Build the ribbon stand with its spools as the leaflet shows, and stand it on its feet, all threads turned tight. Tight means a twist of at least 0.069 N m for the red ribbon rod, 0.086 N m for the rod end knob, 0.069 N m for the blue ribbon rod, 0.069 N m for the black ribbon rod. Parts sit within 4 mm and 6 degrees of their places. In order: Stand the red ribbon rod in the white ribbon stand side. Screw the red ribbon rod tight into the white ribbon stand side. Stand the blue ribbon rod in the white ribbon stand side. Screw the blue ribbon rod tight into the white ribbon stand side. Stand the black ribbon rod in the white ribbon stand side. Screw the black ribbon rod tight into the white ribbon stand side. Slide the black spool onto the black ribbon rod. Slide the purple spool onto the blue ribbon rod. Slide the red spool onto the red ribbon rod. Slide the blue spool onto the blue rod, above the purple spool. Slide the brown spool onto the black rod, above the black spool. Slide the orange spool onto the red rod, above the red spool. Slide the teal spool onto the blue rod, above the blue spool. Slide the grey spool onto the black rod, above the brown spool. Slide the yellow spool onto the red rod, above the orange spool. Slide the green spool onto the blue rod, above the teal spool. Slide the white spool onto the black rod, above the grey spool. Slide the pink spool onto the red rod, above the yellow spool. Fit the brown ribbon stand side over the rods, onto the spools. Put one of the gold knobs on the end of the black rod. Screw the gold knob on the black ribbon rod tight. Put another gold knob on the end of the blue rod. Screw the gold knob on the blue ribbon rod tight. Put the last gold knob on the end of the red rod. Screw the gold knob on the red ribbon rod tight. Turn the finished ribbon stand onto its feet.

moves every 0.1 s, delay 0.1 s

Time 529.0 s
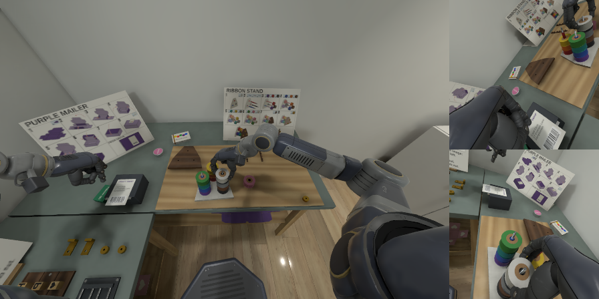C548 R500626330488597480415501552047t515515625i524577625m506577625r490542556l478542551e601587297 L401608313501600500455501411000t521456580i518452624m506456575r490460566l477462559e387604231

hold
hold
Rt501510499i500495500m500495500r500501500
Rt500503500i500498500m500498500
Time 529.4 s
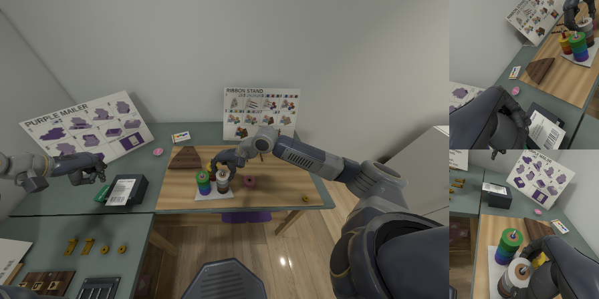C548 R500627330488597480415500552047t515515625i524577625m506577625r490542556l478542551e601587297 L401608313501600500455501411000t521456580i518452624m506456575r490460566l477462559e387604231

Rt500499500i500501500m500501500r500499500
R500497499t500498500i500502500m500502500r500499500
R501487499t500497500i500504500m500504500
R504477500t500496500i500504500m500504500
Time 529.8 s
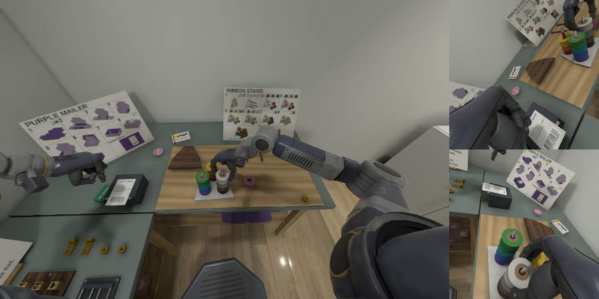C548 R500627330488597480415500552051t515513625i524578626m506579626r490542556l478542551e601587297 L401608313501600500455501411000t521456580i518452624m506456575r490460566l477462559e387604231

R519478504t500495500i500506500m500506500r500500503l500498504e511487495
R536486509t500497500r500499503l500499503
R548500512501500500500r500499507l501498506
R552513513l500499503
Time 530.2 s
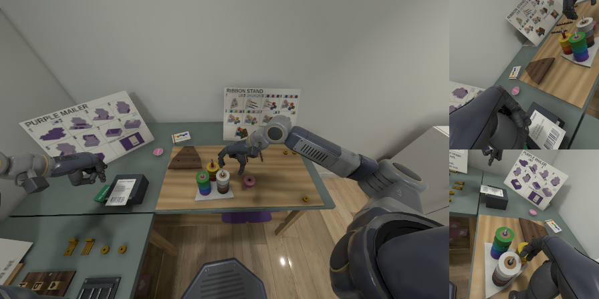C548 R509619332488597481415500552061t515508625i524584626m507584626r490541559l478541553e606583294 L401608313501600500455501411000t521456580i518452624m506456575r490460566l477462559e387604231

R546521511501500499500l500500503e515511472
R536526509r500500502l500500502e510510478
R523529506r500500502e503513485
R512530503e499515490
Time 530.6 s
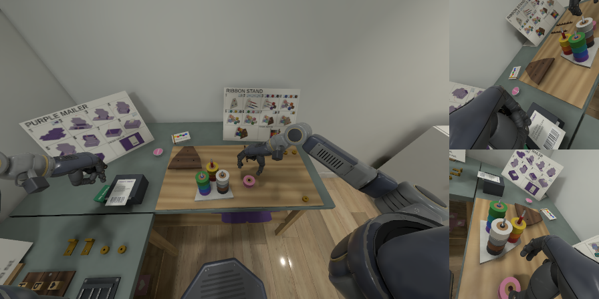C548 R529629338489598482415500553062t515508625i524585626m507585626r490540564l478540558e612589281 L401608313500600500455501411000t521456580i518452624m506456575r490460566l477462559e387604231

R505527501r500500502l500500501e497512494
R501522499e497510496
R500512499e498505498
Rl501499501
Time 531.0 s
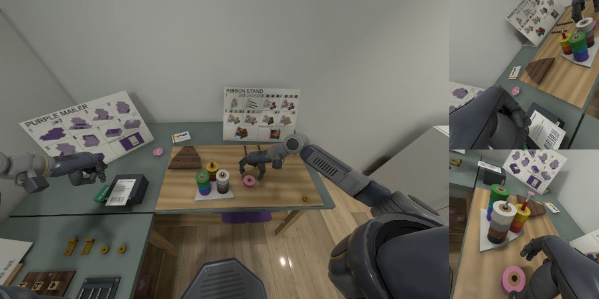C548 R531640338489598482415500552062t515508625i524585626m507585626r490540566l478540559e611594278 L401608313500600500455500411000t521456580i518452624m506456575r490460566l477462559e387604231

hold
hold
R499512499
R499523500
R499525500
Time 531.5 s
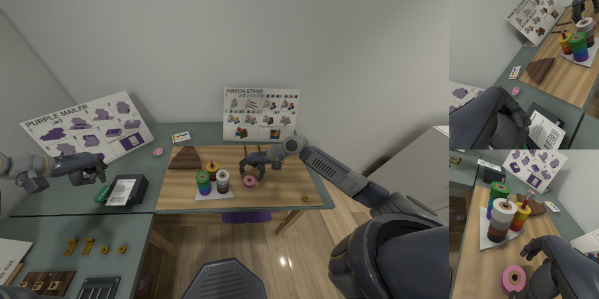C548 R531642338489598482415500553062t515508625i524585626m507585626r490540566l479539560e611596277 L401608313500600500455501411000t521456580i518452624m506456575r490460566l477462559e387604231

R500522500
R500513499
R501503499501500500500
hold
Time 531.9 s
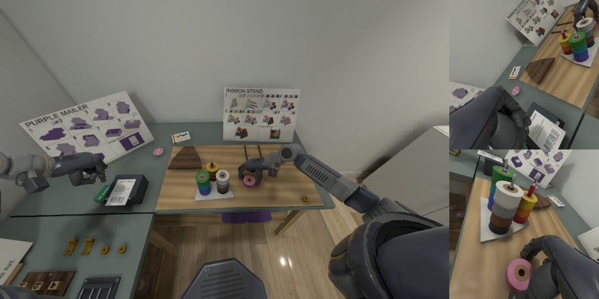C548 R531651339489598482415500553062t515508625i524585626m507585626r490540566l479539560e608600276 L401608313500600500455500411000t521456580i518452624m506456575r490460566l477462559e387604231

hold
Rt500503500i500497500m500496500
R500500499500501500500t500504500i500496500m500495500
Rt500504500i500496500m500495500
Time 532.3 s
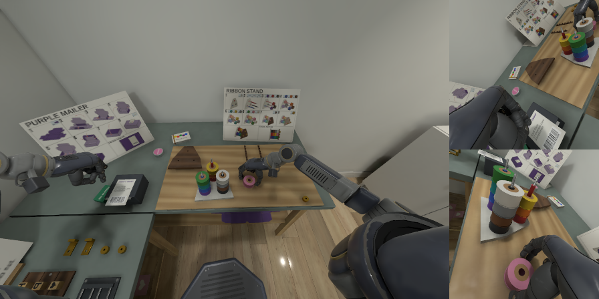C548 R531651339489598483415500553059t515509625i524584626m506584626r490540566l479539560e608600276 L401608313500600500455500411000t521456580i518452624m506456575r490460566l477462559e387604231

R500499499500500500500t500504500i500495500m500495500
Rt500504500i500495500m500494500
Rt500504500i500495500m500494500
Rt500499500i500494500m500499500
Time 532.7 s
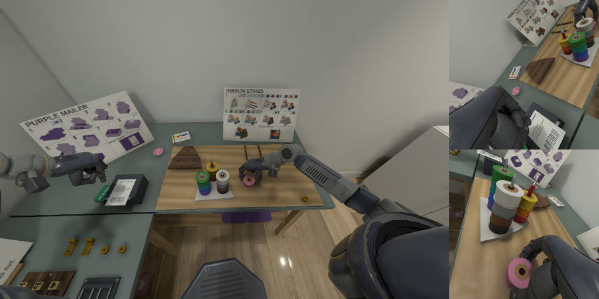C548 R531651339489598483415500553050t515513625i524577626m506577626r490540566l479539560e608600276 L401608313500600500455500411000t521456580i518452624m506456575r490460566l477462559e387604231

R501498499t500500499i500499500m500499500
R501488499t500506499i500498499m500497499r500500499l500500499e503493504
R500475499t501512499i499497499m500495498r500500497l500500498e506487506
R499461500t501514499i499495499m500493498l501500497e506482510
R495451500t501512499r500500497e506477514
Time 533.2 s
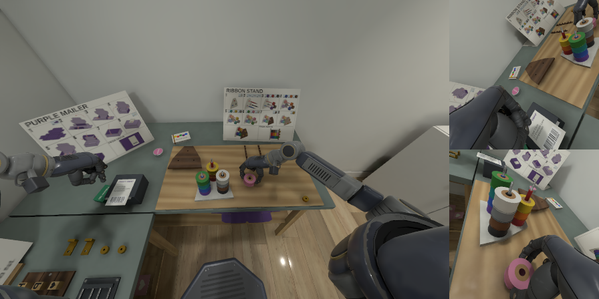C548 R531646339489598483415500553048t515513624i524576625m506576625r490540565l479539559e610597277 L401608313500600500455500411000t521456580i518452624m506456575r490460566l477462559e387604231

R486449501500499500500t501512499i499494500m500493499r500500497l501500497e501475521
R475452503e493475529
R463462506i500494499r500500497l500500498e484478536
R454471507r499500497l500500498e477481539
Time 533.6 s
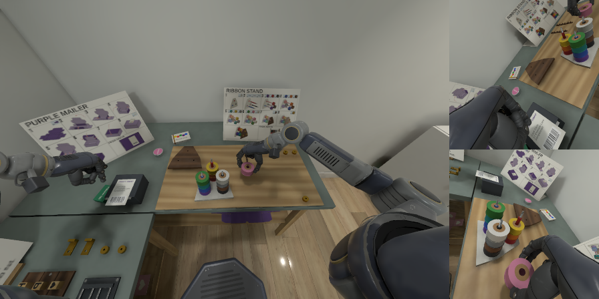C548 R525625340490598483415500552047t515514624i524576626m507576626r491540562l480539555e610587286 L401608313500600500455500411000t521456580i518452624m506456575r490460566l477462559e387604231

R449477508e471483539
R448480508i499495499r500501497l500501498e467483537
R450481507e465484533
R455484506e466487527
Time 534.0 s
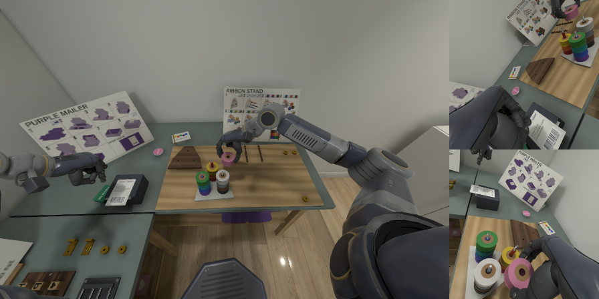C548 R506615343490598482415501552047t515513624i524575625m507576626r490540559l479539553e598578303 L401608313500600500455500411000t521456580i518452624m506456575r490460566l477462559e387604231

R470496503r499501499l500501499e476495516
R486506501e488503506
R496507500e497504501
Rr500501499l500501499
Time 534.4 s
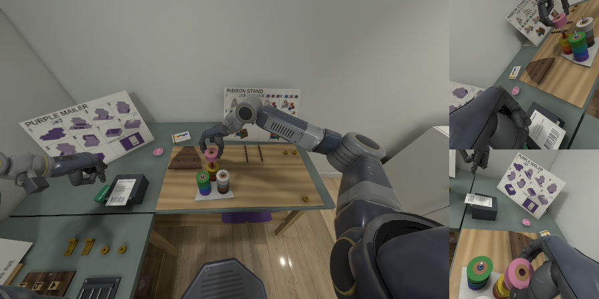C548 R489612346490598482415501552047t515513624i524575625m507576626r490541557l479541552e588575311 L401608313501600500455501411000t521456580i518452624m506456575r490460566l477462559e388604231

hold
hold
R502505498502500500500
R502512497504500499500
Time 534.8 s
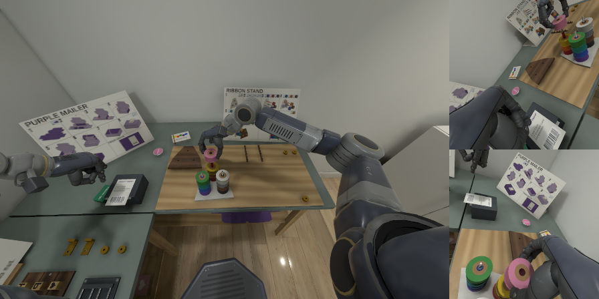C548 R489612346489598482415500552047t515513624i524575625m507576626r490542556l478542551e587575311 L401608313501600500455501411000t521456580i518452624m506456575r490460566l477462559e387604231

R502515498504500499500
R501515499
R501513499
R501510499
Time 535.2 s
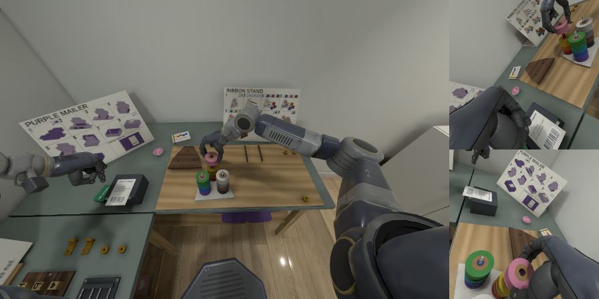C548 R489618346491599487415499552047t515513624i524575625m507576626r490542556l478542551e588579309 L401608313501600500455501411000t521456580i518452624m506456575r490460566l477462559e387604231

R501505499
hold
hold
R501506499
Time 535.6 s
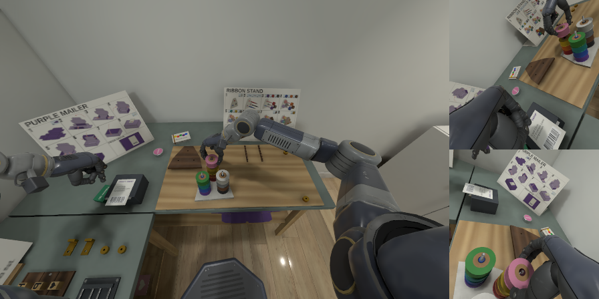C548 R489621345491599487415499552047t515513624i524575625m507576626r490542556l478542551e588580309 L401608313501600500455501411000t521456580i518452624m506456575r490460566l477462559e387604231

R501513499
R501513499e499505499
R501510499e499501500
R501505499e498502500
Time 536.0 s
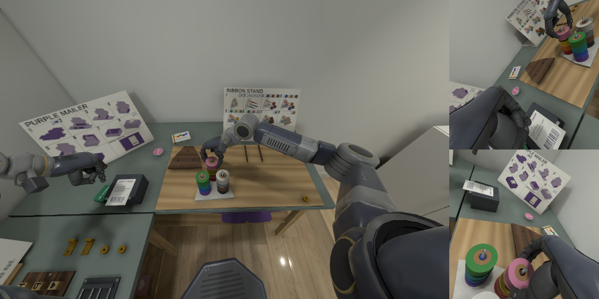C548 R489625345491599487415499552047t515513624i524575625m507576626r490542556l478542551e588582308 L401608313501600500455501411000t521456580i518452624m506456575r490460566l477462559e387604231

Re499502500
hold
hold
Rt500509499i500496499m500495498
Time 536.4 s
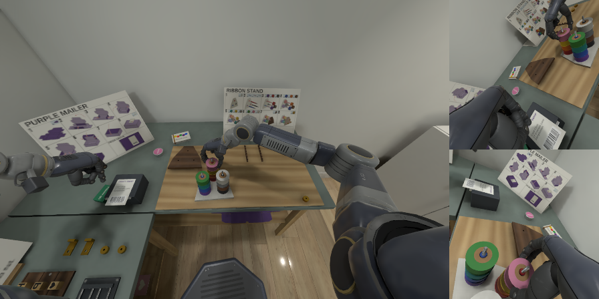C548 R489627345491599487415499552047t515513624i524575625m507576626r490542556l478542551e588583308 L401608313501600500455501411000t521456580i518452624m506456575r490460566l477462559e387604231

R501499499500501500500t500503500i500499500m500498500
Rt500499500i500501500m500501500
R501498499500500500500t500498500i500502500m500502500
R500491499500499500500t500497500i500503500m500503500
R500481499501499499500t500496500i500504500m500504500
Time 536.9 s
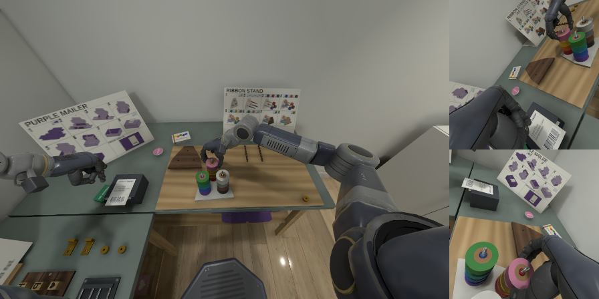C548 R489627345491599487415499553051t515512624i524577625m507577626r490542556l478542551e588582308 L401608313501600500455501411000t521456580i518452624m506456575r490460566l477462559e387604231

R500472498505500497500t500495500i500507500m500508500r500500503l500499504
R500467498508500495500t500498500m500506500r500499504l500499503e498473508
R500472498508500494500r500498507l501498506e496473508
R500481498507500495500l500499503e495480506
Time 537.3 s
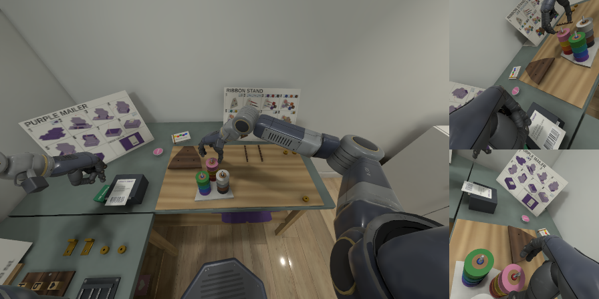C548 R489616345495600493415499552062t515507624i524584625m507585626r490542559l478541553e588575311 L401608313501600500455500411000t521456580i518452624m506456575r490460566l477462559e387604231

R500491498r500499505l500500503
R501497498501500499500r500500502l500500502
Rr500500502
hold
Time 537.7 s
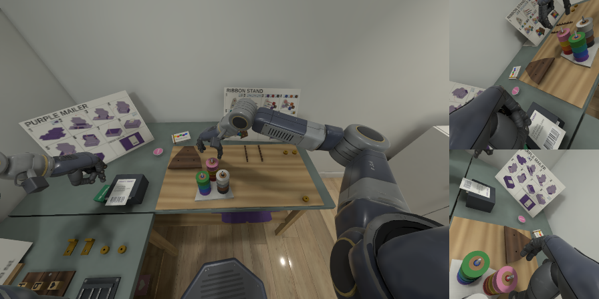C548 R489611345500600500415500552062t515508624i524585625m507585626r490540565l478540557e587569312 L401608313501600500455501411000t521456580i518452624m506456575r490460566l477462559e387604231

Rl501500501
hold
Re497509500
Re494527498
Re489536497
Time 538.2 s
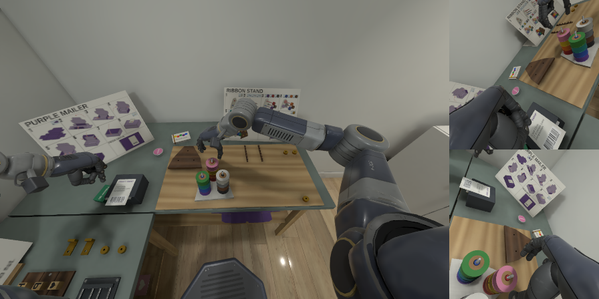C548 R489611345500600500415500552062t515508624i524585625m507585626r490540566l479540559e587571312 L401608313501600500455501411000t521456580i518452624m506456575r490460566l477462559e387604231

Re487538495
Re484536495
R500499499e482534494
Re480532493
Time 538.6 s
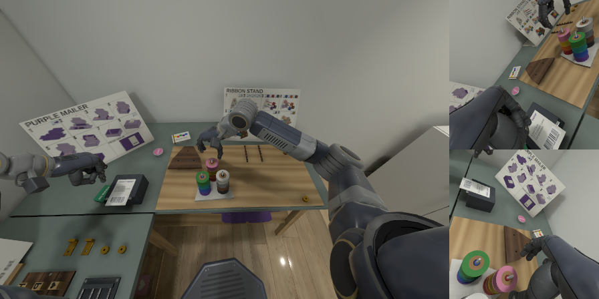C548 R489611345500600500415500552062t515508624i524585625m507585626r490540566l479540559e581587310 L401608313501600500455501411000t521456580i518452624m506456575r490460566l477462559e387604231

Re480529492
R501500499e486519494
R501500499
hold
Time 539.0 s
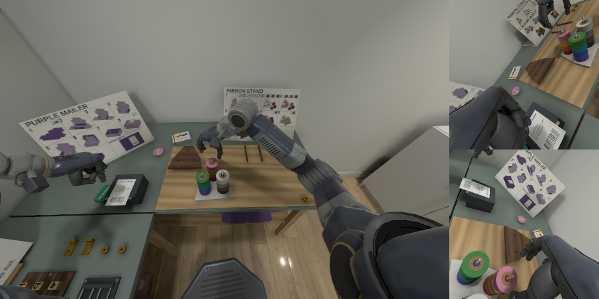C548 R489611345500600500415500552062t515508624i524585625m507585626r490540566l479540559e574599307 L401608313501600500455501411000t521456580i518452624m506456575r490460566l477462559e387604231

hold
hold
R513499498500501500500t500501500m500499499
R526498497500502500500
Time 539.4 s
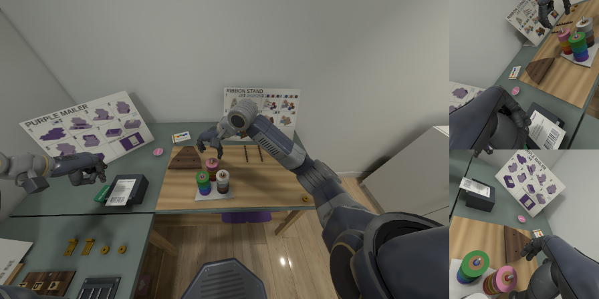C548 R490611345500600500415500552062t515508624i524585625m507585626r490540566l479540559e574599307 L401608313501600500455501411000t521456580i518452624m506456575r490460566l477462559e387604231

R541498496500504501500
R552498495500505501500t500501500
R557497495500505500500e532509474
R558497495500505499500e531507473
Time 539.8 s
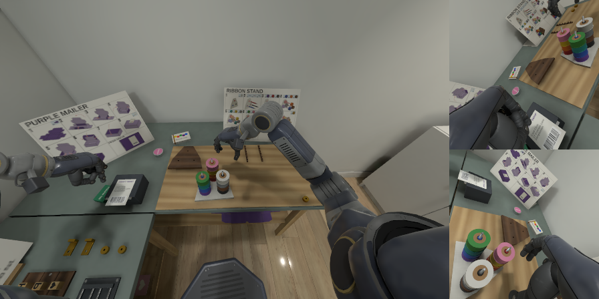C548 R505611344499600500418499557061t515509624i524585625m507584625r490540566l479540559e583604299 L401608313501600500455501411000t521456580i518452624m506456575r490460566l477462559e387604231

R558498495500505499500e527508471
R558498495500505500500e524507470
R558497495500505500500
R558498494499505500500
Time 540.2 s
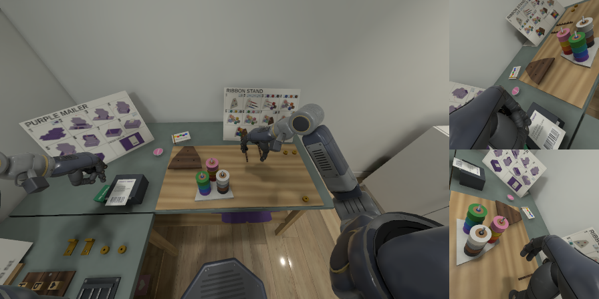C548 R531609342499600501423499563060t515509624i524585625m507584625r490540566l479540559e596607286 L401608313501600500455501411000t521456580i518452624m506456575r490460566l477462559e387604231

R557498494499505499500
R557497495500505499500
R555497496500504500500
R551498495499504500500e513497481
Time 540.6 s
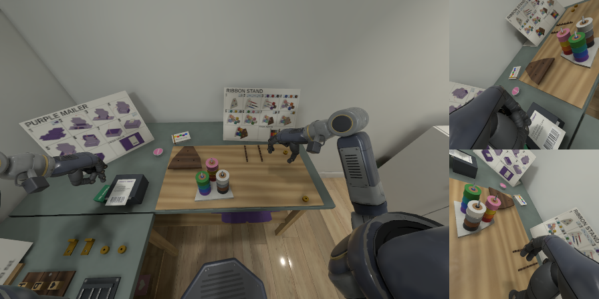C548 R559608340499600501428499570060t515509624i524585625m507584625r490540566l479540559e602610273 L401608313501600500455501411000t521456580i518452624m506456575r490460566l477462559e387604231

R539498496499504499500e511496486
R525498497e506497492
R512499498500501500500e502499496
hold
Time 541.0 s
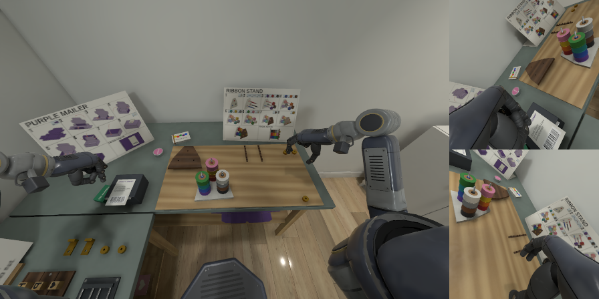C548 R574608338499600500431500573060t515509624i524585625m507584625r490540566l479540559e606609267 L401608313500600500455500411000t521456580i518452624m506456575r490460566l477462559e387604231

hold
hold
Ri499501500m500499500
Rt500495501i497506501m499489497
Rt500489501i495512501m498468480
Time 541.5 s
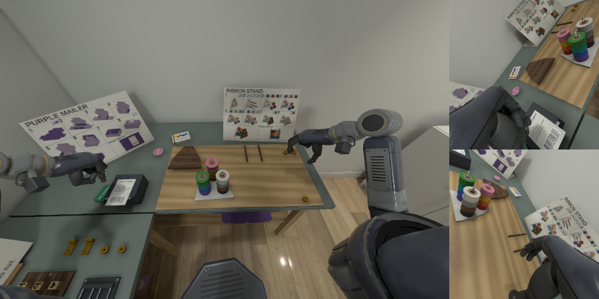C548 R574608338499600500432499573061t515509624i524585625m507584625r490540566l479540559e606609266 L401608313500600500455500411000t521456580i518452624m506456575r490460566l477462559e387604231

Rt501487500i495518499m499463461
Rt500486498i494511498m501474457
Rt500489498i496507498m501490471
Rt500492498i497503499
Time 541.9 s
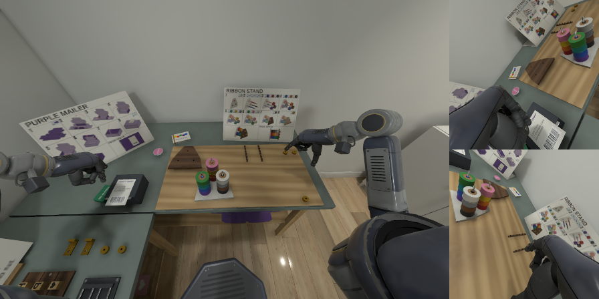C548 R574608338499600500432500573063t515496625i518602625m505546588r490540566l479540559e606609266 L401608313500600500455500411000t521456580i518452624m506456575r490460566l477462559e387604231

Rm500499495
hold
hold
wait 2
R487502503500502500500t500511502i500495502 L505504508500497499500
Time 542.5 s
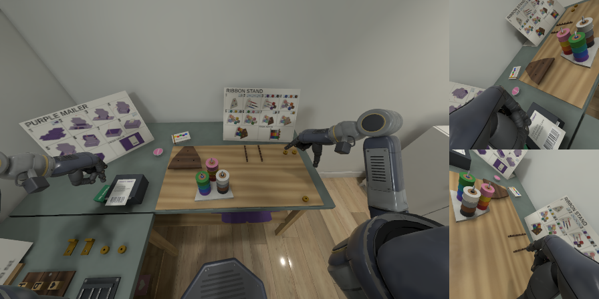C548 R574608338499600500432500573071t515488623i515605624m506543574r490540566l479540559e606609266 L401608313500600500455500411000t521456580i518452624m506456575r490460566l477462559e387604231

R473505508499504501500t500518502i500488502 L510510519501493498500
R458508512497506502500t500516501 L516517530502489496500
R447511515497508503500t500511500i500489500 L520522538502486495500
R442511516497509503500t500511499i500491499e484502525 L522524543503484495500e512512520
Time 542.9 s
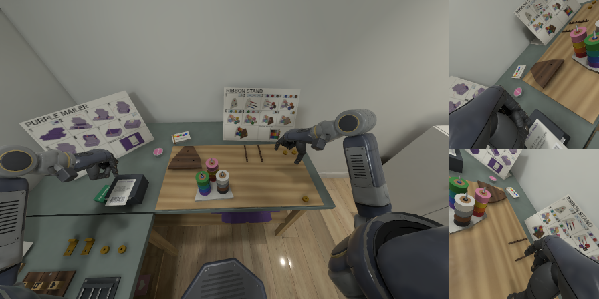C548 R560611343497600497437501578049t515505625i515593626m506543574r490540566l479540559e603610271 L406613324505600502467503406000t521456580i518452624m506456575r490460566l477462559e389607235

R442511516497509503500t500514500i500491500 L524524543503483495500e513512520
R442511516498509503500t500514500i500489500 L524524543504483494500e516512522
R442511516498509503500t500511500i500488500 L524525543504484494500
R441511516497509503500t500508500i500489500 L524525543503484495500
